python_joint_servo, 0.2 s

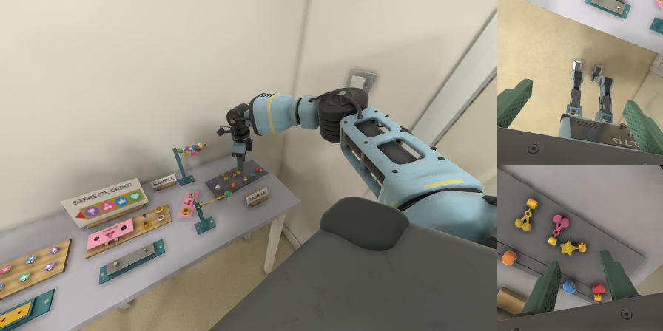R joints 122 39 -116 65 -75 74 -22, 618 -347 903, 0 0 -100, 71 -71 0, 48. L joints 157 39 -86 112 -47 104 -100, 332 155 1240, 0 0 -100, 0 -100 0, 110. Torso joints 431. Base. Head -37 40. Camera 169 -50 1350, 61 -45 -65, -60 -80 0
right.servo_j([2.124, 0.672, -2.023, 1.136, -1.309, 1.285, -0.385])
right.gripper.move(0.048)
left.servo_j([2.732, 0.686, -1.500, 1.960, -0.813, 1.817, -1.746])
left.gripper.move(0.110)
torso.move(0.431)
base.move(0.000, 0.000, 0.000)
head.move(-0.640, 0.707)

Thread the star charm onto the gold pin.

right.servo_j([2.124, 0.665, -2.021, 1.144, -1.310, 1.284, -0.365])
head.move(-0.637, 0.705)
